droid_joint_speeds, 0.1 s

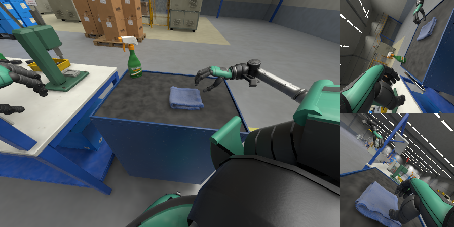R joints 120 116 -116 92 151 -69 -85, 365 -490 81, 41 42 -81, 56 59 59, 45, tips 15 17 124, 21 77 125, 4 76 125, -13 77 121, -28 78 109. L joints 133 60 -116 126 85 -29 0, 476 67 192, 50 -12 -86, -31 90 -31, 41, tips 15 -19 124, 21 -74 125, 4 -75 125, -13 -75 122, -28 -77 109. Torso joints 289. Camera 97 -53 385, 51 -47 -72, -63 -77 5

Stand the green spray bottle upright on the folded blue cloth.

[-0.28, -0.14, 0.58, 0.19, -0.58, -0.04, 0.61, 0.54, 0.000, 0.000, 0.000, 0.000, 0.000, 0.000, 0.000, 0.000, 0.000, 0.000, 0.000, 0.000, 0.000, 0.000, 0.000, 0.00, 0.00, 0.00, 0.00, 0.00, 0.00, 0.01, 0.57, 0.000, 0.000, 0.000, 0.000, 0.000, 0.000, 0.000, 0.000, 0.000, 0.000, 0.000, 0.000, 0.000, 0.000, 0.000, -0.001]
